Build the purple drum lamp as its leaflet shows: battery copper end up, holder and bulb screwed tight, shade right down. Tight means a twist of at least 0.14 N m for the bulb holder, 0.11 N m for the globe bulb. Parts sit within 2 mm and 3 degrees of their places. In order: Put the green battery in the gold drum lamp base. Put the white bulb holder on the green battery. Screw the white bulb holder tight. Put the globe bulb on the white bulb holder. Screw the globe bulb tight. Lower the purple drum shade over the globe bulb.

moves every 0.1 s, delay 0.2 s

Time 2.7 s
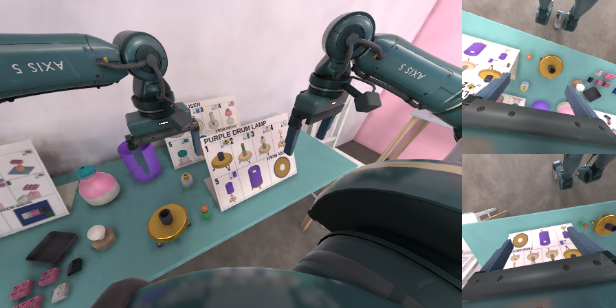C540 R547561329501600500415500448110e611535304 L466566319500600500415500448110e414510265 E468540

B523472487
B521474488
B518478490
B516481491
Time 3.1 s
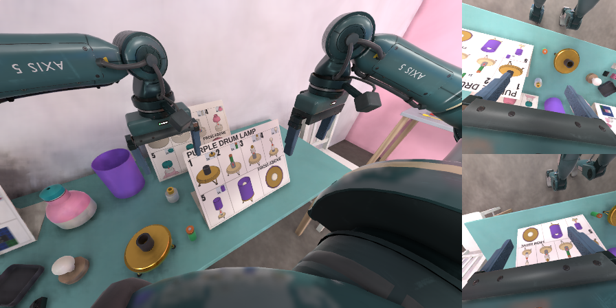C540 R547561329501600500415500448110e611535304 L466566319500600500415500448110e414510265 E468540

B513485493
B510489494
B507493496
B504496498
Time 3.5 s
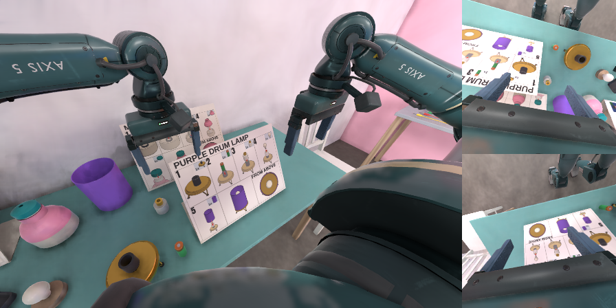C540 R547561329501600500415500448110e611535304 L466566319500600500415500448110e414510265 E468540

hold
hold
hold
E508501
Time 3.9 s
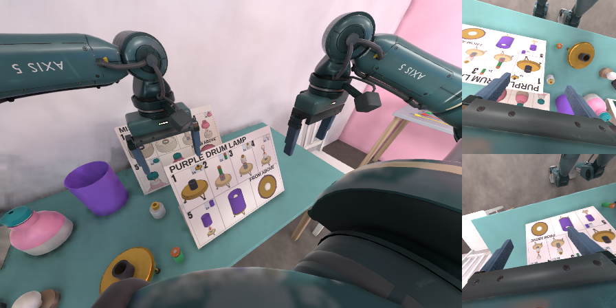C540 R547561329501600500415500448110e611535304 L466566319500600500415500448110e414510265 E468540

E531506
E564512
E597518
E621522
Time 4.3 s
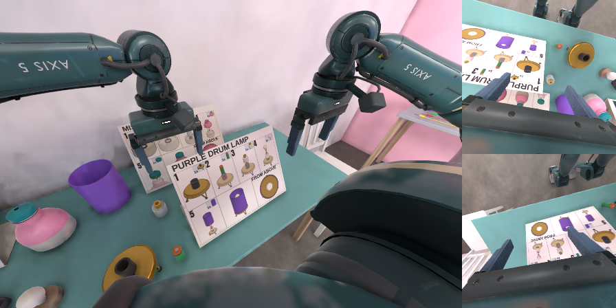C540 R550561327501600500413500450110e614534301 L469566320500600500413500451110e415510268 E470541

E628523
E619521
E593517
E556510
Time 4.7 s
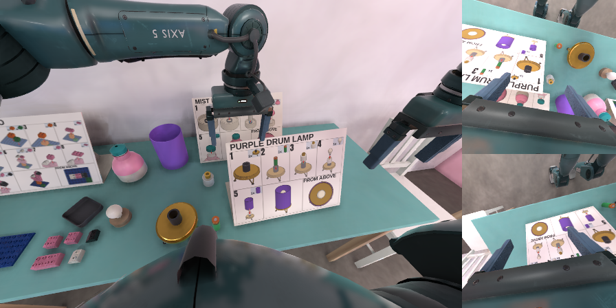C545 R587559297500600499400500493110e633533246 L511564325500600500400500493110e440508302 E495545

hold
hold
hold
hold
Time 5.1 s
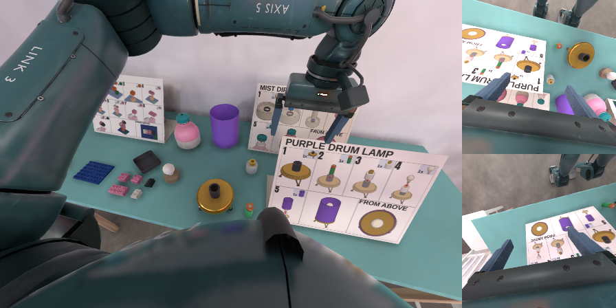C548 R604558267500600499403500524110e632532204 L541563318500600500403500524110e465507317 E514549

hold
hold
L489522493500493500460
L479543487500486500460
L472554484500482500460
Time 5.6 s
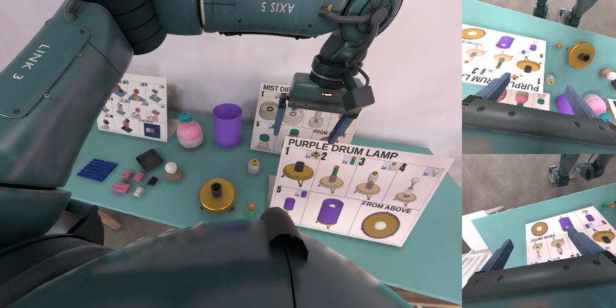C548 R604558266500600499403500525110e632532203 L541564317500600500403500525110e466507318 E514549

L473553484500482500460
L473554483500483500465e486513507
L474553483500483500500e489513506
L474553484500484500500e492516506
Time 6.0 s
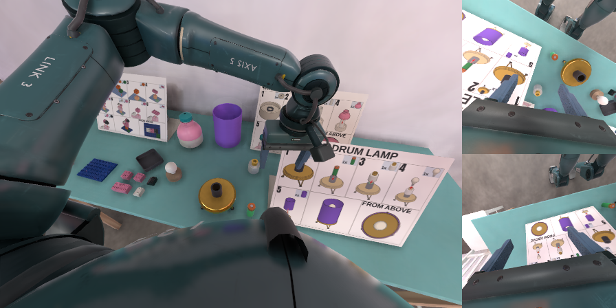C548 R604558266500600499403500525110e632532203 L530586311500600500400500500077e459513322 E514549

L476554485499485500500e496519506
L479557487499482500500e500525506
L484553491500480500500
L491535494500486500500
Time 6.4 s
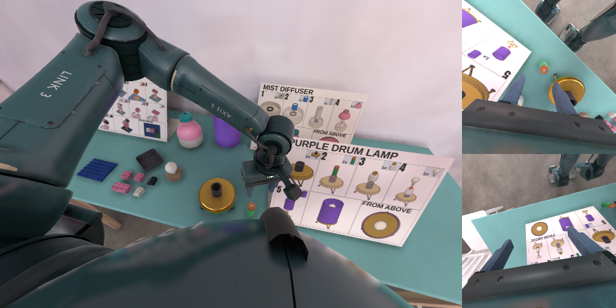C548 R604558266500600499403500525110e632532203 L520609304500600500403500477056e455519324 E514549

L497513498
hold
hold
hold
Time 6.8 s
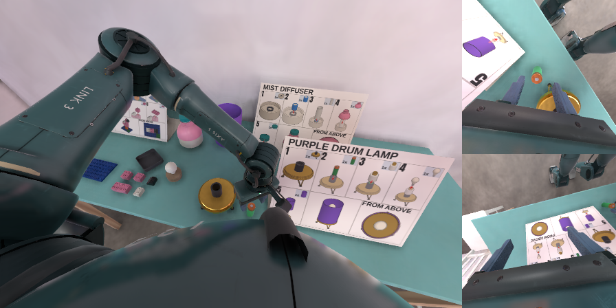C548 R604558266500600499403500525110e632532203 L517621302500600500408500461056e456527326 E514549

hold
L501499501
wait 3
L500514502500500500495
L501528504
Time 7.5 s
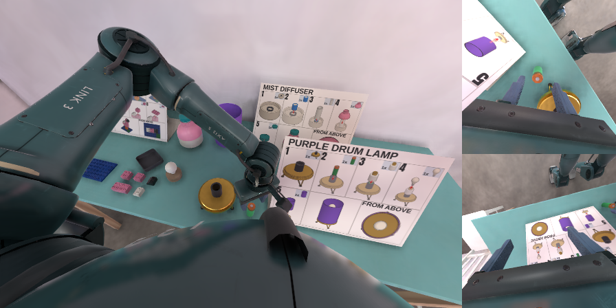C548 R604558266500600499403500525110e632532203 L517620302500600500408500461056e456527326 E514549

L501531503500500500495
L500524502500500500495
L500513500500500500495
L499505500500500500495
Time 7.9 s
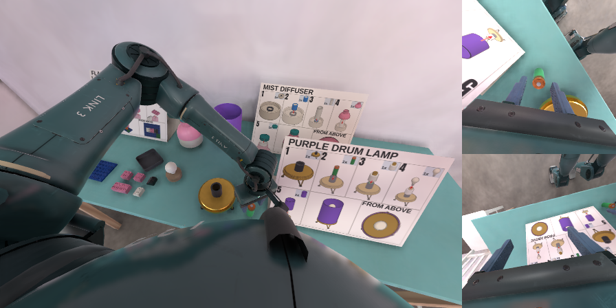C548 R604558266500600499403500525110e632532203 L517629303500600500408500461048e458533326 E514549

L500500500
L500500500500500500495
hold
L500500500500500500495
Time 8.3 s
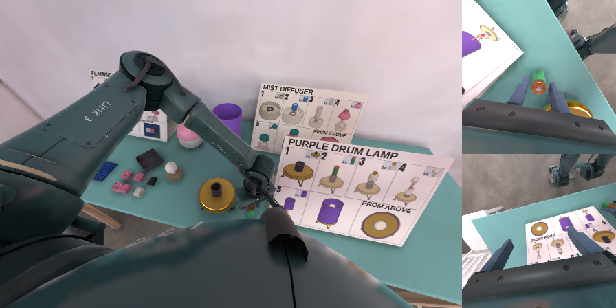C548 R604558266500600499403500525110e632532203 L517632304500600500408500461041e459535326 E514549

hold
L500500500500500500495
hold
L500500500500500500495
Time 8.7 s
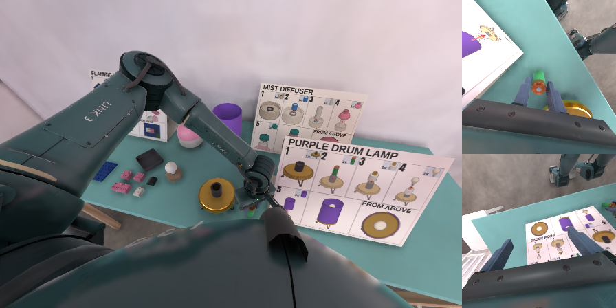C548 R604558266500600499403500525110e632532203 L517632304500600500408500461031e459535326 E514549

hold
L500500500500500500495
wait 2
L499484500
L497468501500500500504
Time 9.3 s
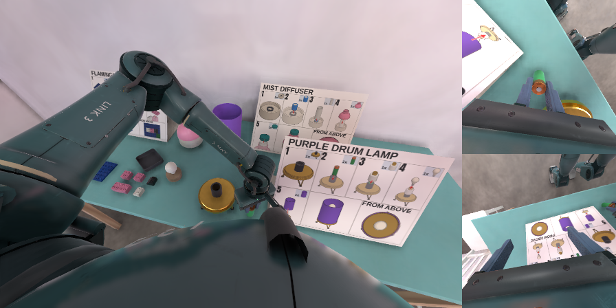C548 R604558266500600499403500525110e632532203 L517632304500600500408500461026e459535326 E514549

L491457505e482469499
L484454507e473466498
L477454510e465468496
L471458512500500500500
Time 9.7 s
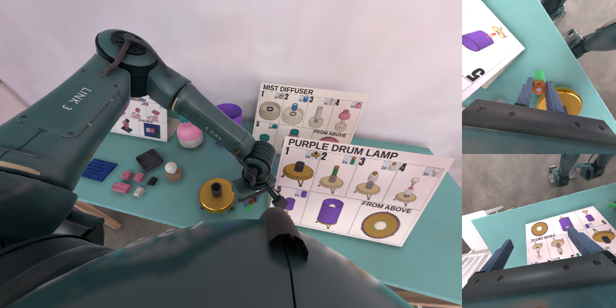C548 R604558266500600499403500525110e632532203 L515619305500600500408500461025e455528326 E514549

L464470515
L458481518
L454495519
L457504518e457501488
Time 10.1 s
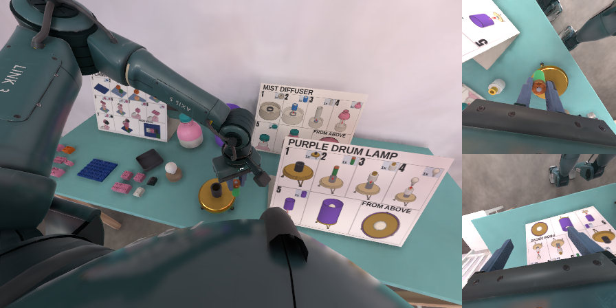C548 R604558266500600499403500525110e631531202 L501604311501600500408501461025e437516324 E514549

L473506511e474501492
L491502504
hold
hold
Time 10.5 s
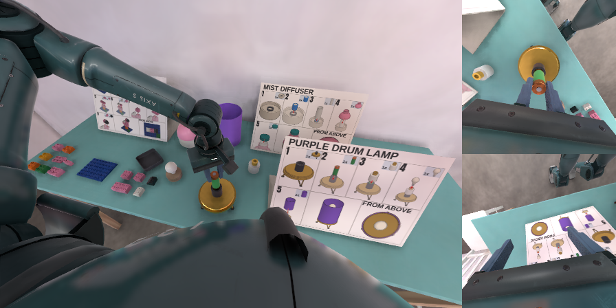C548 R604558266500600499403500525110e632532203 L487604316501600500408501461025e420516319 E514549

L500500500
hold
L500502500
L501507501501500501500
L501510501
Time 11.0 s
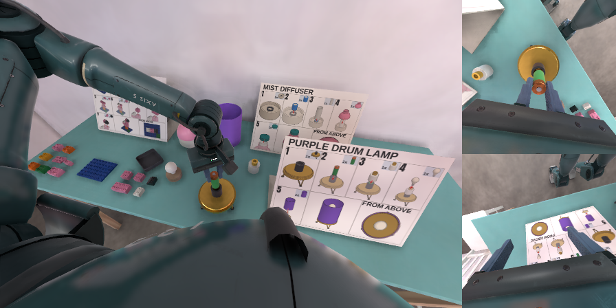C548 R604558266500600499403500525110e632532203 L487604316500600500408500461025e420516319 E514549

L501511501
L500514500
L500521500
L500523500
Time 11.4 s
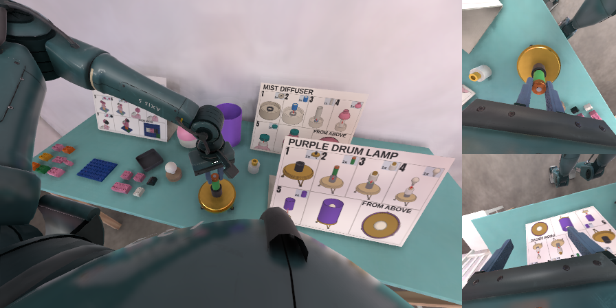C548 R604558266500600499403500525110e632532203 L488608317499600501408499461025e421518320 E514549

L500520500
L500513500
hold
L500501500
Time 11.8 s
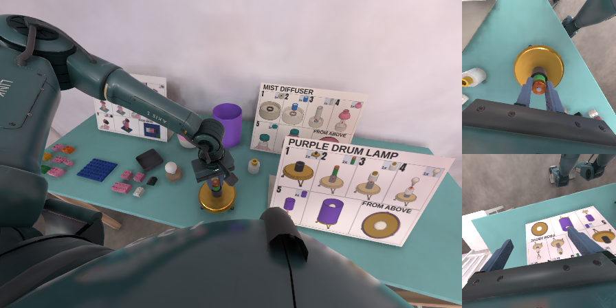C548 R604558266500600499403500525110e632532203 L488617317499600501408499461025e424523322 E514549

hold
hold
L500501500500500500515
hold
hold
